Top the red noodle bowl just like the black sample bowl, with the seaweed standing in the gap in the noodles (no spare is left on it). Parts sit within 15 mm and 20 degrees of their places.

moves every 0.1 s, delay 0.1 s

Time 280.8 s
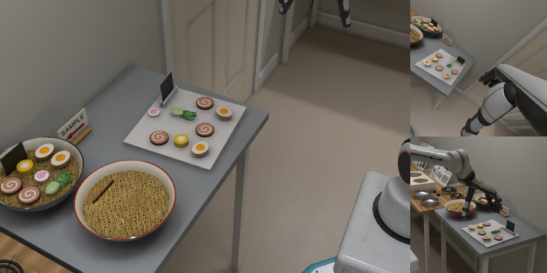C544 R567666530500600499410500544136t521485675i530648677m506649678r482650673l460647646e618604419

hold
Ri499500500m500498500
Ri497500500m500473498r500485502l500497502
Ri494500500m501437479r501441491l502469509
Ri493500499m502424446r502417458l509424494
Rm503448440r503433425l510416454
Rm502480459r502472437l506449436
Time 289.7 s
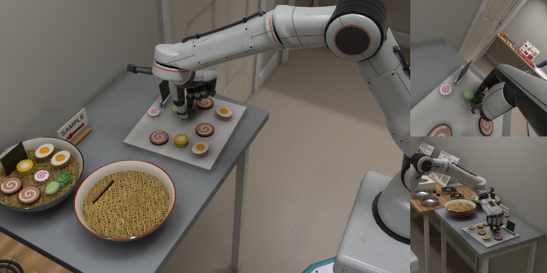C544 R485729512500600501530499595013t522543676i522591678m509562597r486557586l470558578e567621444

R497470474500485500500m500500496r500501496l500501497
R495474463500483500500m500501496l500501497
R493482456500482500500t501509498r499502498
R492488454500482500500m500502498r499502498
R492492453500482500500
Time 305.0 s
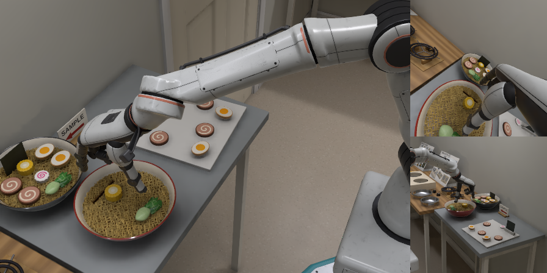C544 R444710433499600501408498540085t521492676i521636679m509562606r486557594l470555584e576613425

R506499525500495500500i500490499
R506499528500495500500i500488500
R506500531500494500500t500502498i500486500
R507500531500494500500t500508500i500487493
R507499531500494500500t500513500i500488485
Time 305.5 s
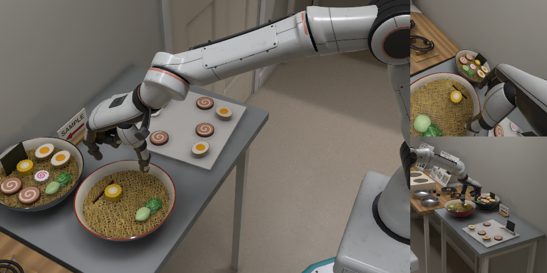C544 R447711447499600501405499530065t521502676i522615677m509562606r486557594l470555585e578612429

R507499530500494500500t500512500i502488481
R507500531500494500500t500511500i501496491
R507500531500494500500t500510496i501497494
R507499531500494500500t500511488i500498497
R507499531500494500500t502512479
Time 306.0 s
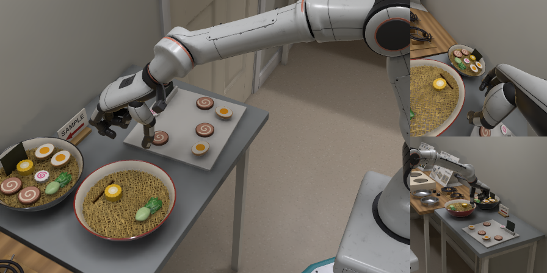C544 R450711464499600501402499518038t522522674i523601658m509562606r486557594l470555585e579613435

R507500531500494500500t501510483
R507501531500494500500t500505499i501496499m500500499r500500499l500500499
R506500531500494500500t499497505i500500501m500501500r499500500l501500500
R507500530500494500500t500499500i500499500m500501500
R507501531500494500500t500505495i500496499m500500497r500500498l500501498
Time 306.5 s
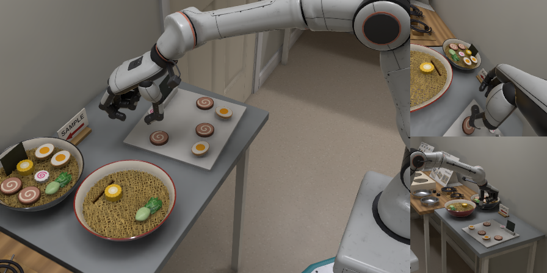C544 R453711481499600500400499506028t522531662i524598656m509562605r486557593l470555584e578614442

R507501531500494500500t501501494i500501500m500499500r501500500l500500501
R506500530500494500500t501501497r500500501l500500501
R506501530500494500500m500500502
R506501530500494500500
R507501530500494500500
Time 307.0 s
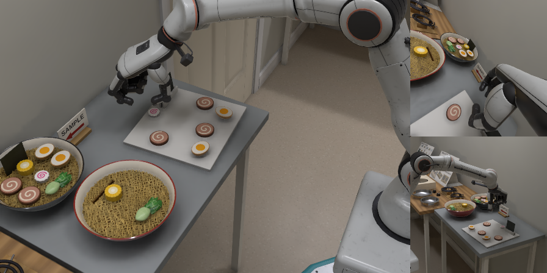C544 R457712498499600500400499494025t524534655i524599656m509562605r486557594l470555585e575618451

R507502529499494500500
R506509526500494500500
R505517523500494500500
R504523518500494500500
R503525514500495500500
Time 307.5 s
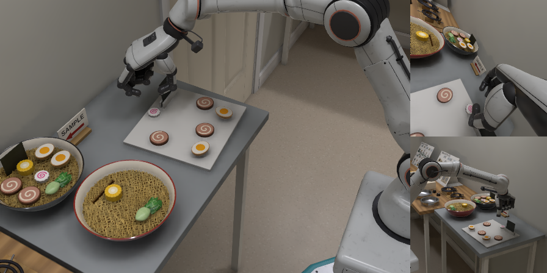C544 R459718512499600500402499481025t524534655i524599656m509562606r486557594l470555585e571625461

R503524509500495500500
R502523506500495500500
R501516503500497501500
R501510501500498501500
R502504500
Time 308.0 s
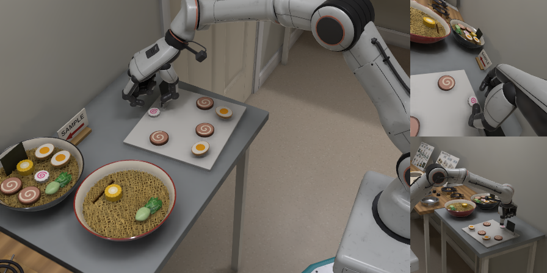C544 R460730516499600499404499473025t524534655i524599656m509562606r486557594l470555585e567632467

hold
hold
hold
R499503500
R498508501
R499513501
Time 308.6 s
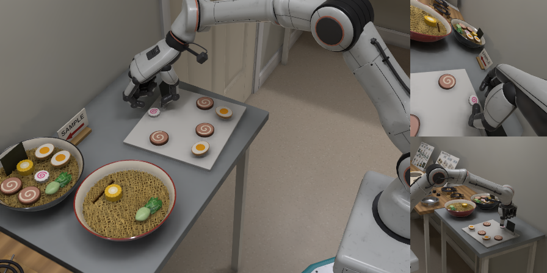C544 R460731516499600499404499473025t524534655i524599656m509562606r486557594l470555585e566633468

R500514501
R501513501
R501510500
R501507499
hold
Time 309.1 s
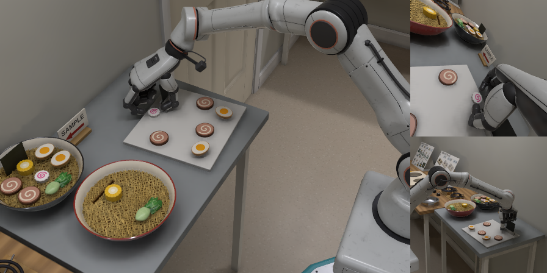C544 R459738517499600499404499473025t524534655i524599656m509562606r486557594l470555585e564636469

R501501500
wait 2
Rt500507500i500495501
hold
Ri500495500
Ri500495500
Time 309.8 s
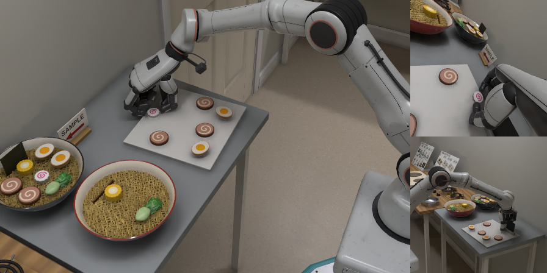C544 R459739517499600499404498473018t524539655i524596657m509562606r486557594l470555585e564636469

Rt500497500i500499500
Rt500499499i500498499m500500497r500500497l501500498
R501500500t500501499m500499495r500500496l501501496
R501496500t500503499i501496499r500500496
R501489499m500500495r500500496l501501496
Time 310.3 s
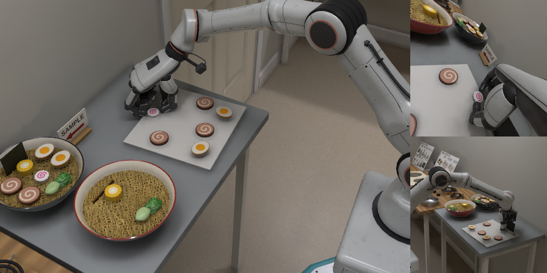C544 R459739517499600499404498473017t524539654i524593656m509562602r486557591l470556583e564636469

R501481499m500500495r500500496l501501497
R501474492t500503499m500500496r500501496l500501497
R500467482t500502500i500498500m500501497r500501497l500501497
R499467470501499499500r500502498
R499474459m500501500l501500500
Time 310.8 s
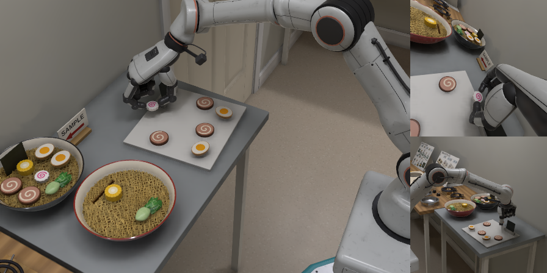C544 R459728513498600499404498473016t524539654i525592656m509562596r486558585l470558577e567631465

R499482450500499500500t500503499i500497499
R499488448499499500500i500496499
R498492447499498500500t501504499m500500499r500500499l500500499
R498496447m500500498
R499498447r499501498
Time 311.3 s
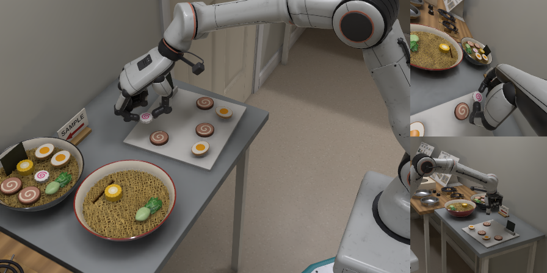C544 R458719487499600500404499471017t524539655i524592657m509563595r486559585l470558577e573620451

R499499446499499500500l501500499
R499499447
R499499448499499500500
R499498447
R499499448500498500500
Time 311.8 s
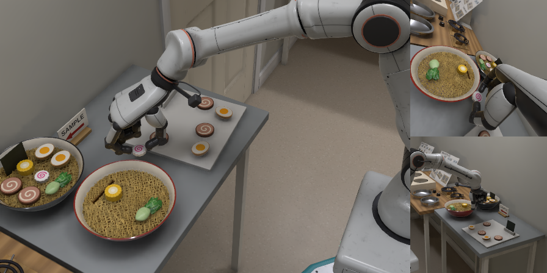C544 R456719457499600500405499470016t525540655i524592657m509563594r486560583l470558575e577614440

R499499449
R500499454
R500498463
R500498475499499501500
R500499486
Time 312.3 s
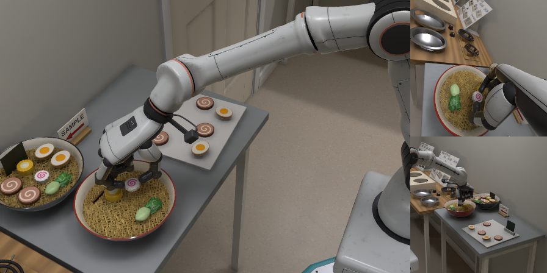C544 R455719431499600501405500468016t525540655i524592657m509563594r486560583l470558575e579612431

hold
Rt500503499i501497499
Rm500500501r500500501l500500501
Rm500500502r500499502
R502501500l501499502
